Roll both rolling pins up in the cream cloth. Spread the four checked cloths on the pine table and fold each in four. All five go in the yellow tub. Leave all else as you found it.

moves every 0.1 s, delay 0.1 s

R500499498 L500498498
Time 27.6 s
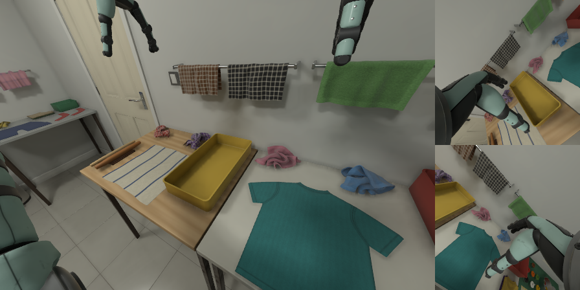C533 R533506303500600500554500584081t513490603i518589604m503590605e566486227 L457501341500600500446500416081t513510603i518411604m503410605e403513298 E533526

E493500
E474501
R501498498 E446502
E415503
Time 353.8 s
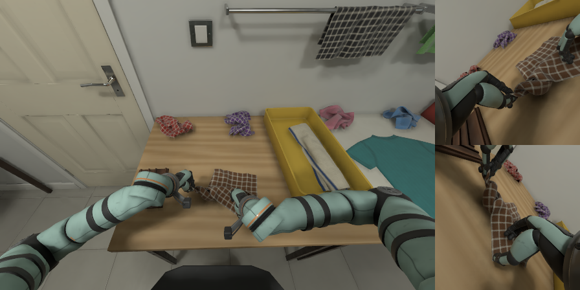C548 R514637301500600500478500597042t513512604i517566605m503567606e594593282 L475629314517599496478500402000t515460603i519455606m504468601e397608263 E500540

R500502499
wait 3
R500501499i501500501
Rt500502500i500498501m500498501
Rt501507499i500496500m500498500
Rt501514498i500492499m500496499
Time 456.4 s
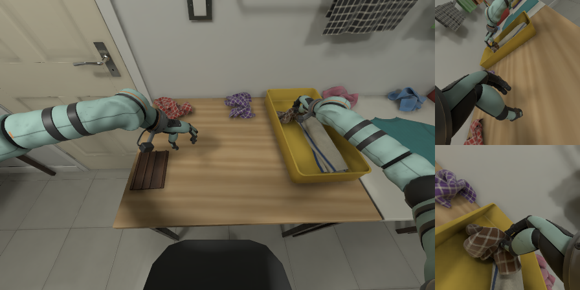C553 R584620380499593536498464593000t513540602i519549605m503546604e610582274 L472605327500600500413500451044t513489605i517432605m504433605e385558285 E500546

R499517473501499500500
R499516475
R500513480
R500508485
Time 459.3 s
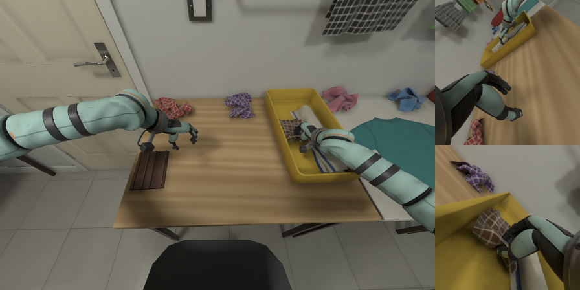C553 R584632356499596529497471596016t513525605i517553605m504553605e618588255 L472605327500600500413500451044t513489605i517432605m504433605e385558285 E500546

R500499495495500500500t500493500i500507500m500507500
R500499494495500500500t500498500i500502500m500502500
R499498493496500500500t500494500i500507500m500507500
R500499493496500500500t500491500i500509500m500509500
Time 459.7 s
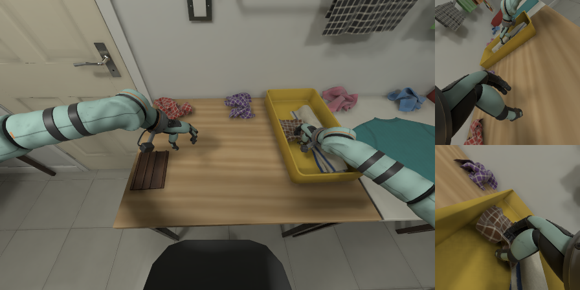C553 R584632354499598522497478598026t513520605i517558605m504558605e619585256 L472605327500600500413500451044t513489605i517432605m504433605e385558285 E500546

hold
hold
Rm500502500
R499498499
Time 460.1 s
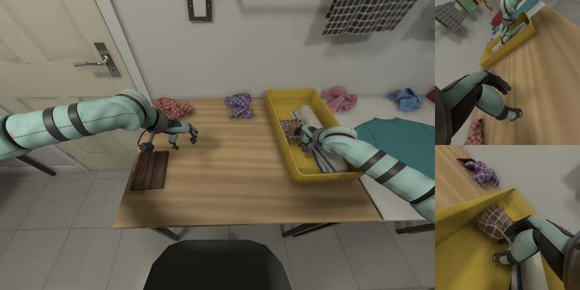C553 R584632353499598519497481598043t513512605i517567605m504567605e620584256 L472605327500600500413500451044t513489605i517432605m504433605e385558285 E500546

hold
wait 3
R500500497496500499500
R500501495492500499500
R500501495491500500500
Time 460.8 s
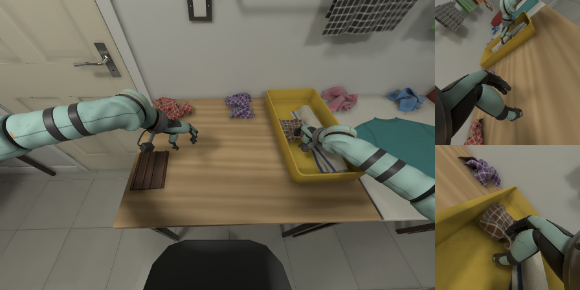C553 R584633352500599515497485599043t513511605i517567605m504567605e620584257 L472605327500600500413500451044t513489605i517432605m504433605e385558285 E500546

R500501494491500500500
R499500495492500500500
R499499496493500500500
hold
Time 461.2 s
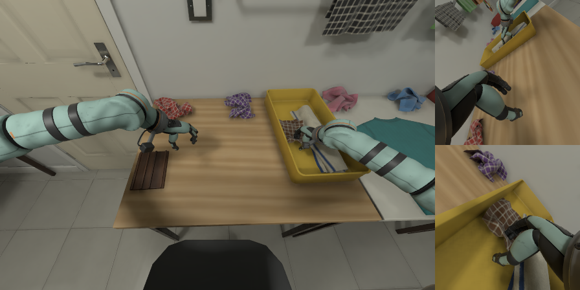C553 R584634349500600502497498600043t513511605i517567605m504567605e620581260 L472605327500600500413500451044t513489605i517432605m504433605e385558285 E500546

hold
hold
hold
R500489499
R500478499
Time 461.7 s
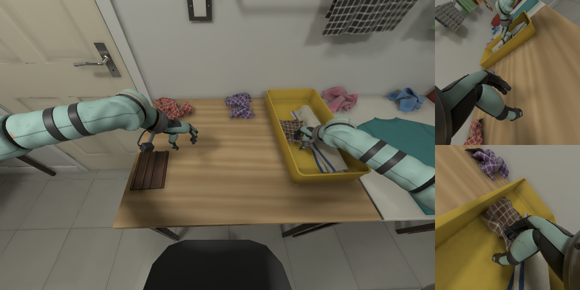C553 R584634349500600500497500600043t513511605i517567605m504567605e620580261 L472605327500600500413500451044t513489605i517432605m504433605e385558285 E500546

R498467497
R497459496500499499500
R496456494500498499500
R494457492500497500500
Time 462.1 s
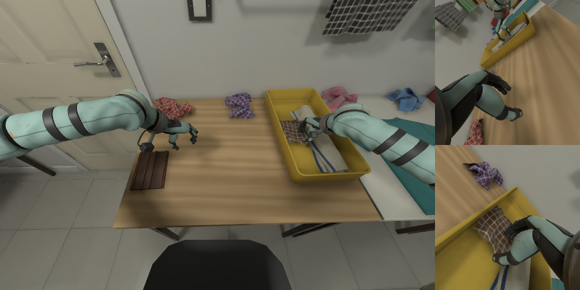C553 R583619348501600500496500600043t513511605i517567605m504567605e622573261 L472605327500600500413500451044t513489605i517432605m504433605e385558285 E500546

R491460492499497501500
R487462492499496501500
R480463491500495500500
R475466490500494500500
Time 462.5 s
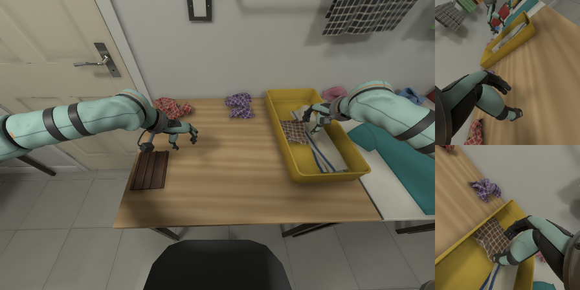C553 R578601345500600500490500600043t513511605i517567605m504567605e625563261 L472605327500600500413500451044t513489605i517432605m504433605e385558285 E500546

R477474491500495500500
R483482493500496500500
R490490495
hold
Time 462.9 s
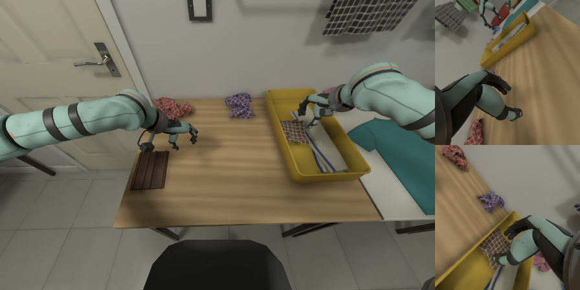C553 R569592342501600500483500599043t513511605i517567605m504567605e624558265 L472605327500600500413500451044t513489605i517432605m504433605e385558285 E500546

hold
hold
R500498499
R499498500 L500498500500499500500
R495498506502500500500 L504495508501497499500
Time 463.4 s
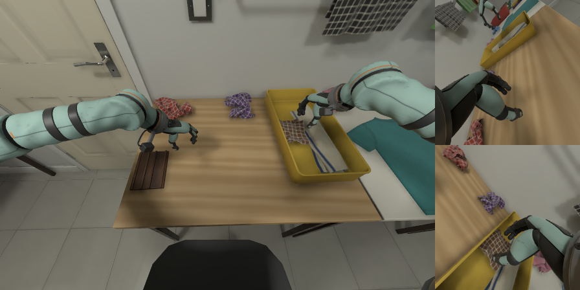C553 R569592341500600500483500599043t513511605i517567605m504567605e624558265 L472605327500600500413500451044t513489605i517432605m504433605e385558285 E500546

R490499514503501501500t500501500 L509492518502495497500t500499500i500501500
R485500522505501501500i500499500m500499500 L514489529503491496500t500495500i500503500m500502500
R482501528507501501500t500502500i500498500m500498500 L517487536504489495500t500498500i500502500
R482501530507502501500t500505499m500499500 L519489538504488495500t500496500i500503500
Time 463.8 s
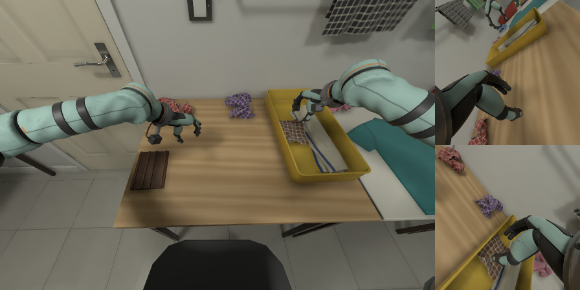C553 R565592348500600504484496599043t513512605i517567605m504567605e620561270 L476602335503600502417504444042t513488605i517433606m504433605e389558289 E500546

R483501530506502501500t500501500m500499500 L520491537505488495500t500500499i500501500
R484501530506502501500t500503500i500498500m500499500 L520494537506487495500
R485502530506502501500t500499500i501500500m500501500 L520497538506487495500t500501500m500501500
R486503530506502500500i500499500m500499500 L521498538506486496500
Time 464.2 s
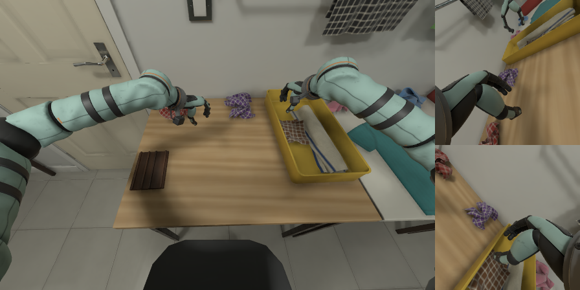C553 R558593362498599513487487598038t513514604i517565605m504566605e612567280 L485599353510599510430514430038t513485604i517435606m504434605e400561296 E500546

R486504531506502500500t500499500i500501500m500500501 L522499537506486496500i500501500
R487506531505502501500i500499500m500498500 L522499537507486496500
R488506530505502500500 L521500536508486496500
R491505524504502500500 L518500529507488497500
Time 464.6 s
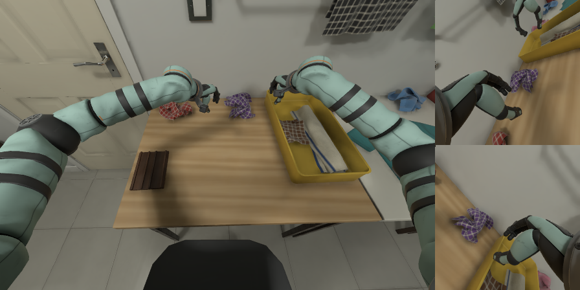C553 R552596377498598520490480598039t513514604i518565605m504565606e601571288 L495599370513597519447523419038t513486605i517436606m504435605e414565302 E500546

R494503516503501500500 L513499520505491498500e525502506
R497501507 L506498510
R499499501
hold
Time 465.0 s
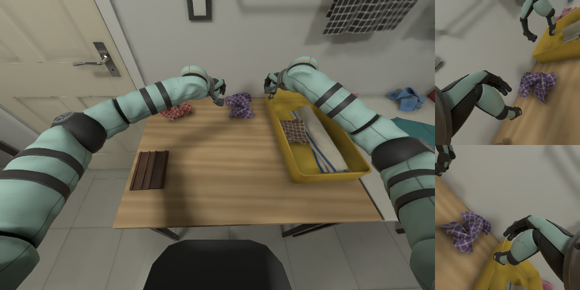C554 R549598384498597523492477597038t513514604i518564605m504564605e595573291 L501599380513595527458530414038t513486605i517436606m504435605e425566304 E500546

hold
hold
hold
R499501499 L500502499e503509500
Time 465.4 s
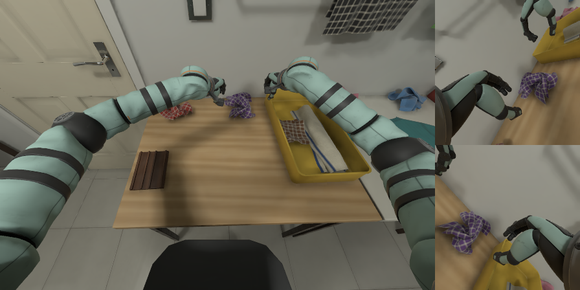C553 R549598385498597524492476597038t513514604i518564605m504564605e595573292 L501599380513595528458530414038t513486605i517436606m504435605e425566304 E500546

R499509499e496517503 L500510499e504525500
R500519500e495531504 L499519500e504540501
R499525501499500500500e496537504 L499524500499499499500e504546501
R499526500e496538504 L500526500e505546501
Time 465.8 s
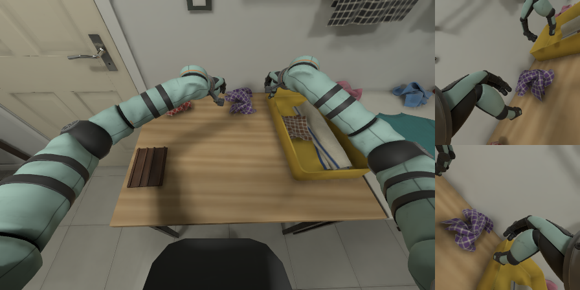C555 R549599382498597523492477597038t513514604i518564605m504564605e594574290 L501601377513595527458530414038t513486605i517436606m504435605e426570302 E500546

R500520499e498534504 L500521499e504540502
R499516497e499531505 L499516498e503537503
R499512497501500500500e499529506 L499511498e504536503
Re499525507 L500505498501500500500e506532504
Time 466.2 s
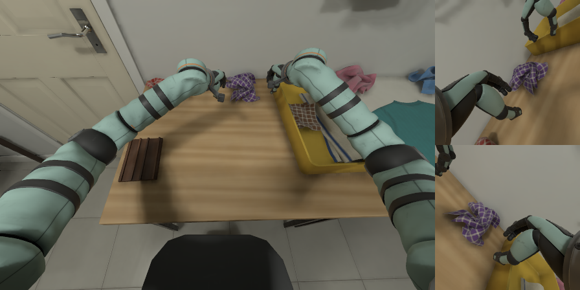C558 R549597376498597523492477597038t513514604i518564605m504564605e594578284 L501599371513595527459530414038t513486605i517436606m504435605e427578296 E500546

R500497498501500500500 L500498498e506519501
L499496498501500500500
R499496498 L499496497
hold
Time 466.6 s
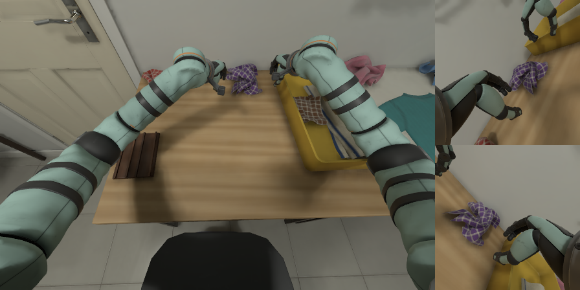C559 R549592373498597524492476597038t513514604i518564605m504564605e594580283 L501594368513595528459531414038t513486605i517436606m504435605e428582293 E500546

hold
L503502503499497501500i500499500
L506502505497494501500t500502500i500497500m500498500
L509503507496491502500
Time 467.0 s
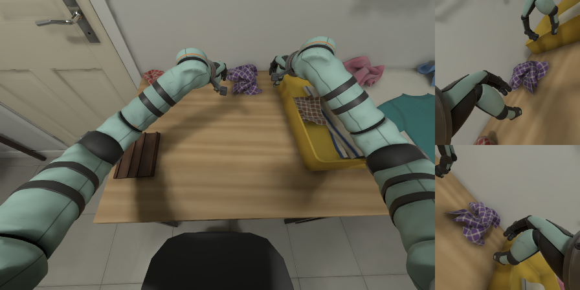C559 R549593373498597524492476597038t513514604i518564605m504564605e594580283 L502595369512596527462529412038t513486605i517436606m504435605e430582294 E500546

L511505509496489502500t500502500m500498500
L512507511495489502500t500502500i500498500m500498500
L512508512495489501500m500499500
L512509513496489501500
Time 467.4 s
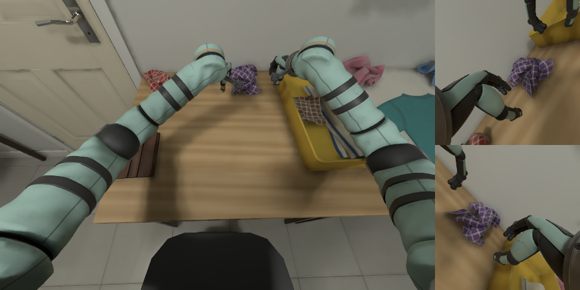C559 R549593373498597524492476597038t513514604i518564605m504564605e594580283 L506598373506597522474522406042t513488605i517433606m504433605e441579296 E500546

L513510514496489501500
L513511514497490500500
L511513513497491500500
L506516507498495500500
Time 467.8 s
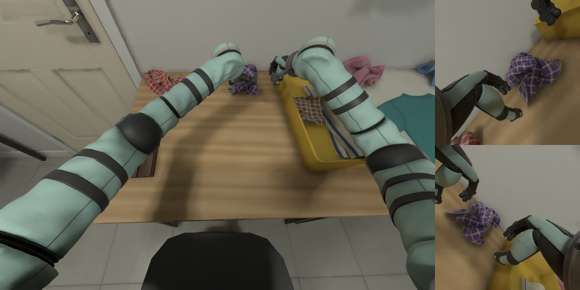C559 R549593373498597524492476597038t513514604i518564605m504564605e594580283 L512604380501599515491515402044t512489605i517432606m504433605e456571297 E500546

L501518501499498500500
L499516499
L499512498500500500500
L498505498
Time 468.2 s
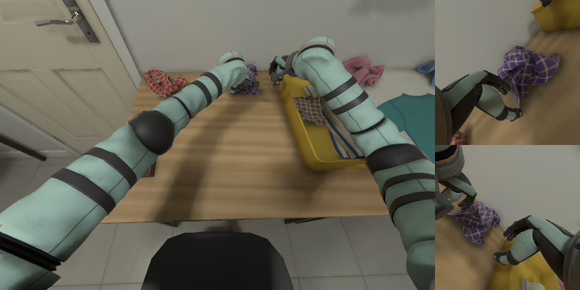C559 R549593373498597524492476597038t513514604i518564605m504564605e594580283 L514612382500599513494513401044t512489605i517432606m504433605e464568295 E500546

L498500497
hold
hold
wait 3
L497498497
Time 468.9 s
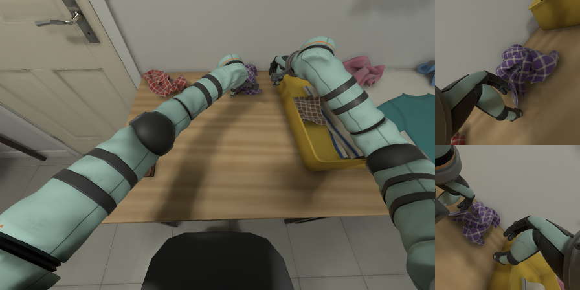C559 R549593373498597524492476597038t513514604i518564605m504564605e594580283 L514613382500599513494513401044t513489605i517432606m504433605e464568295 E500546

hold
hold
hold
L499497497t500498500i500501500m500501500
L500495497499500499500t500492499i500505499m500502499
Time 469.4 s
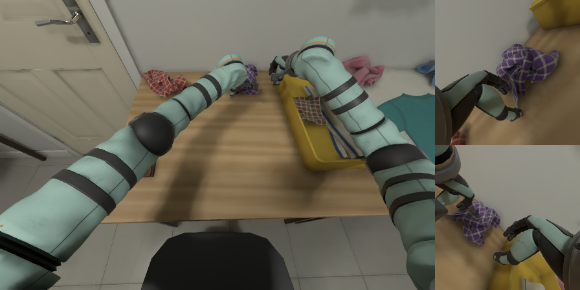C559 R549593373498597524492476597038t513514604i518564605m504564605e594580283 L513613382500599513494513401044t513489605i517432606m504433605e464569295 E500546

L501495497t501482497i500511498m500506499
L501495497t502479496i500513498m500507499
Lt500500501i500502501m500503501
L499497498t500500501i500501501m500501501
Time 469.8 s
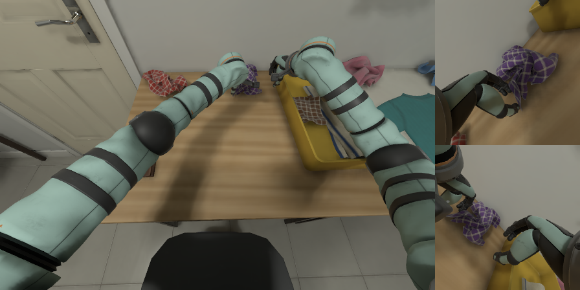C559 R549593373498597524492476597038t513514604i518564605m504564605e594580283 L514612382501599512494512401022t513475603i517442604m504437604e464568295 E500546

Lt499508502i500498501m500501501
L499498497t500502500m500501500
Lt500496499i500504499m500503499
Lt500499500i500503500m500505500
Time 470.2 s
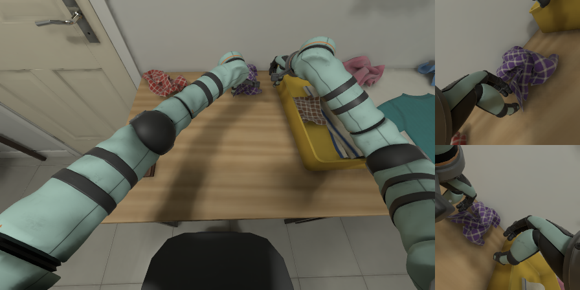C559 R549593373498597524492476597038t513514604i518564605m504564605e594580283 L515612382501599512494512401025t513478604i517442605m504439605e465568295 E500546

hold
Lt500499500m499500500
Lt501489497i500506498m500502498
Lt500499500i500501500m500501500
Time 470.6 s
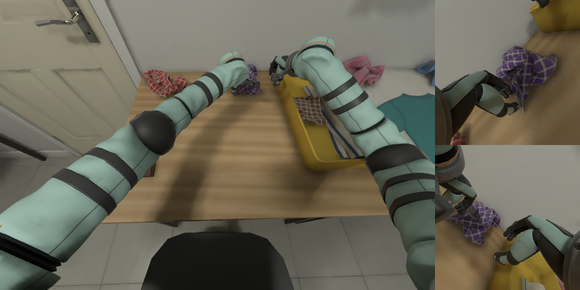C559 R549593373498597524492476597038t513514604i518564605m504564605e594580283 L515612382501599512494512401020t513476604i517445605m504443605e465568295 E500546

Lt500494499i500505499m500504500
Lt499504502i500500501m500503501
Lt500498500i500502500m500501500
Lt501488496i500508497m500504498
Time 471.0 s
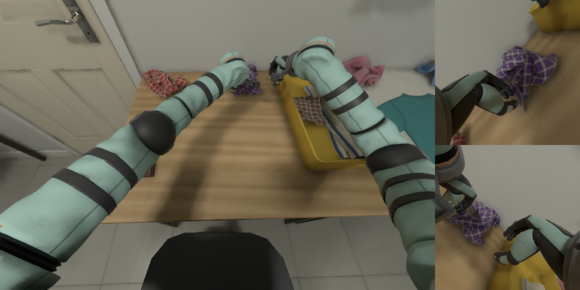C559 R549593373498597524492476597038t513514604i518564605m504564605e594580283 L515612382501599512494512401011t513471603i517449604m503446605e465568295 E500546

Lt500499501i500502501m500504500
Lt500499500i500501500m500501500
Lt499507503i500496502m500499501
Lt499500500i500501500m500501500
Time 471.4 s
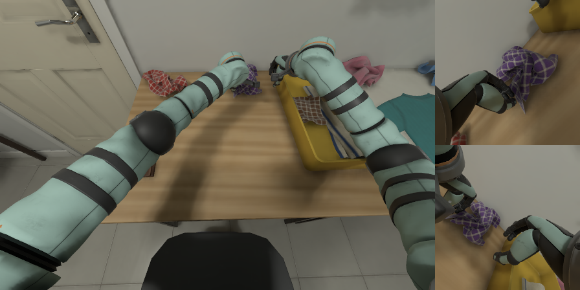C559 R549593373498597524492476597038t513514604i518564605m504564605e594580283 L515612382501599512494512401005t513468603i517452605m503449605e465568295 E500546

Lt501492497i500506498m500503499
Lt500499500i500502500m500504500
Lt501496499i500502499m500501500
Lt499504502i500498501m500500501
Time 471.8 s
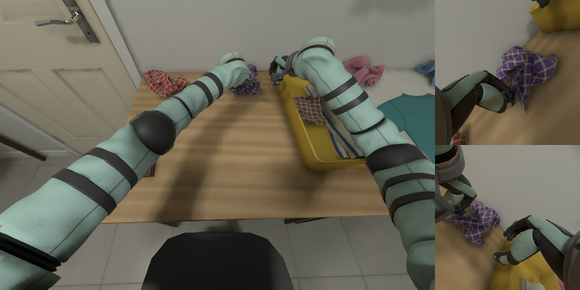C559 R549593373498597524492476597038t513514604i518564605m504564605e594580283 L515612382501599512494512401001t513466603i517454604m503451604e465568295 E500546

Lt500499500i500501500
Lt501493497i500505498m500503499
Lt500499501i500502501m500504500
Lt499500501i500501501m500504500
Li500502501m500504501
Lt500497501i500505500m500504501
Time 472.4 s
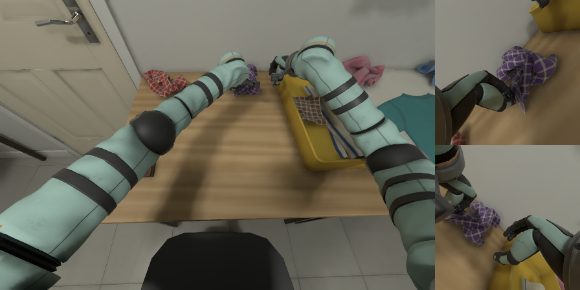C559 R549593373498597524492476597038t513514604i518564605m504564605e594580283 L515612382501599512494512401000t513466604i518455605m503454605e465568295 E500546

Lm500505500
Lt500495500i500505499m500506500
Lt500493499i500503499m500502499
Lt501486495i499509496m501504497
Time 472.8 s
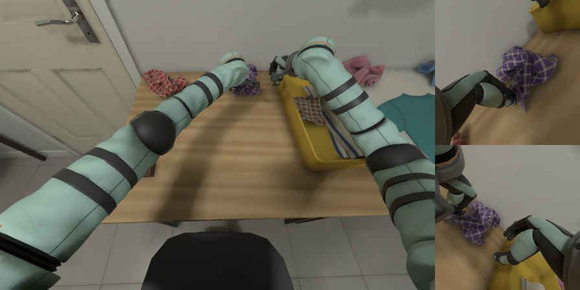C559 R549593373498597524492476597038t513514604i518564605m504564605e594580283 L515612382501599512494512401000t512465605i518457606m503459606e465568295 E500546

Lt503474489i498516492m501508495
Lt506463480i496524487m501514493
Lt506463479i496523486m501514493
hold
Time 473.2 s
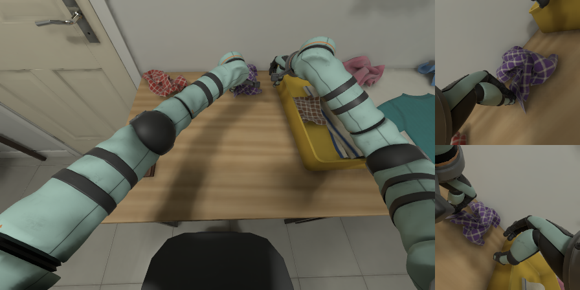C559 R549593373498597524492476597038t513514604i518564605m504564605e594580283 L515612382501599512494512401000t511461605i518460605m504460605e465568295 E500546

Li496521487
hold
hold
Lt507467480
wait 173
Li496519488
hold
hold
hold
hold
hold
hold
hold
hold
hold
L497496498500503500500t506470483i497517490m501511493
L495493497500507500500t504482492i498509495m501507496
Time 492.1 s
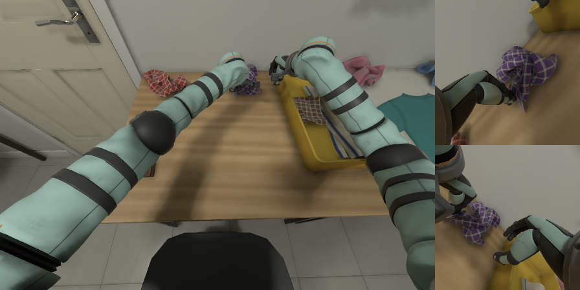C559 R549593373498597524492476597038t513514604i518564605m504564605e594580283 L515612382501599512493512401000t511459604i518463604m503461606e465568295 E500546

L494492496500510500500t502502499i500496500m500495500
L495492496499512500500t502504500i500496501m500499499
L496492496498513500500t501509500i500493501m499493500
L496493494497513500500t502506501i500497501m500499499
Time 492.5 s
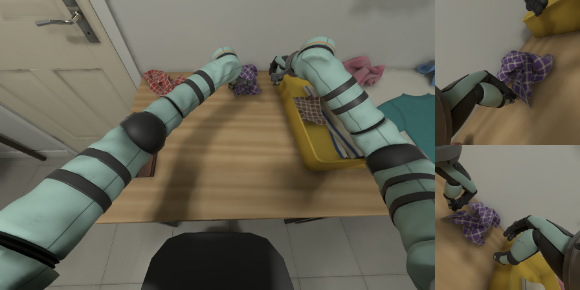C559 R549593373498597524492476597038t513514604i518564605m504564605e594580283 L513609381502599510478511403000t511461604i518458605m504457606e459570296 E500546

L497493493497514501500t502510501i500492501m500493500
L498494493498514501500t501503501i499497500m500498500
L498496494498512500500t500507500i499492500m500493500
L497498494498511500500t500502500i500498500m500498500
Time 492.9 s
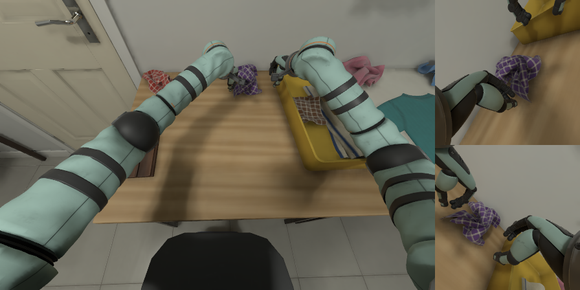C559 R549593373498597524492476597038t513514604i518564605m504564605e594580283 L512607379503600506458507410005t513469605i518452605m503452605e455570297 E500546

L498498494499509500500t500507500i500493500m500493500
L498498495500507500500t500511500i500490500m500490500
L498498497500504500500t500516500i500485500m500486500
Lt500513500i500487500m500487500
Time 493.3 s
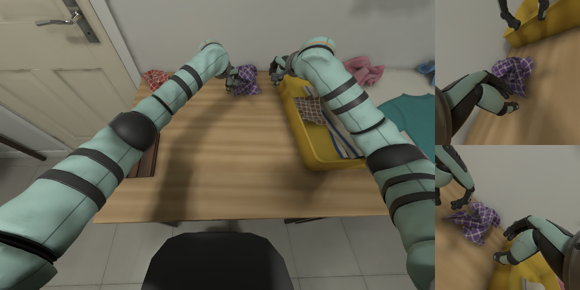C559 R549593373498597524492476597038t513514604i518564605m504564605e594580283 L512607377503600505447505416022t512478605i518443605m503443605e453571298 E500546

hold
hold
hold
hold
L500498497500497500500
